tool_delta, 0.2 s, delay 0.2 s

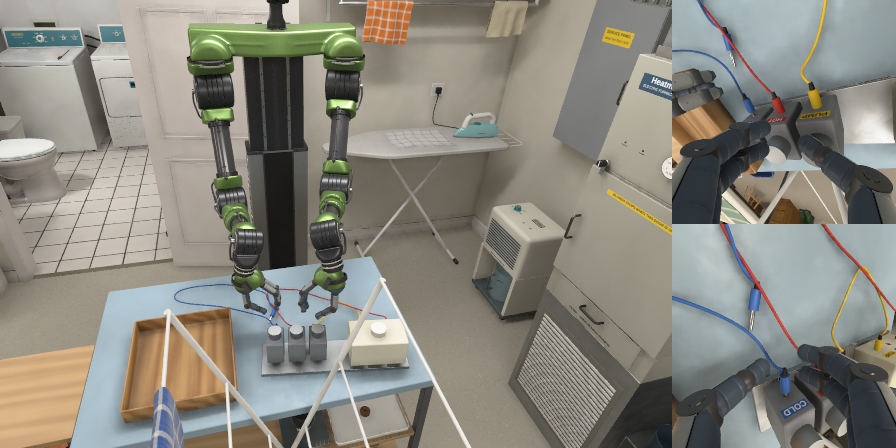R -169 939 957, 49 87 -4, 87 -48 12, 26, tips 0 -22 145, 12 21 147, -12 21 146. L -36 891 899, -42 90 -15, 87 34 -36, 26, tips 0 22 145, 12 -21 147, -12 -21 146. Base. Camera 1889, 2 55 83, 100 -4 0

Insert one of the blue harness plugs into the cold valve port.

R479499504500504501501t500501500i500501500m500500500 L494503495493506514501t500501501i500500500m500500500
